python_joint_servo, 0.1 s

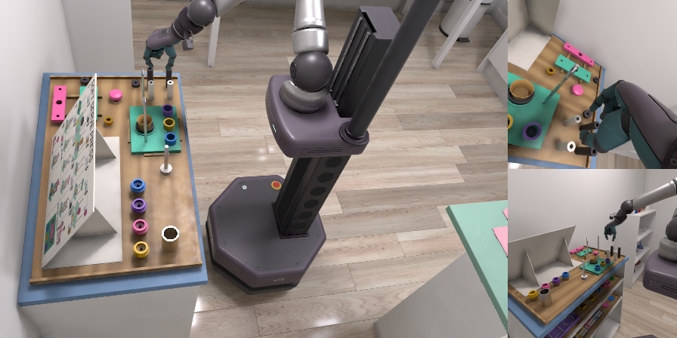R joints 91 56 82 121 -96 41 53, 468 -183 177, 0 -4 -100, 98 -20 0, 21, tips 15 21 124, 15 72 125, 6 44 74, -10 40 66, -22 39 60. Torso joints 727. Base. Camera 546 880 1116, -25 -55 -79, -97 19 17
arm.servo_j([1.587, 0.973, 1.438, 2.114, -1.675, 0.714, 0.929])
arm.gripper.move(0.021)
arm.move_thumb(0.015, 0.021, 0.124)
arm.move_index(0.015, 0.072, 0.125)
arm.move_middle(0.006, 0.044, 0.074)
arm.move_ring(-0.010, 0.040, 0.066)
arm.move_little(-0.022, 0.039, 0.060)
torso.move(0.727)
base.move(0.000, 0.000, 0.000)

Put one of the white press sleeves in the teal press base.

arm.servo_j([1.566, 0.999, 1.391, 2.096, -1.724, 0.700, 0.962])
arm.move_middle(0.006, 0.044, 0.075)
arm.move_ring(-0.010, 0.041, 0.066)
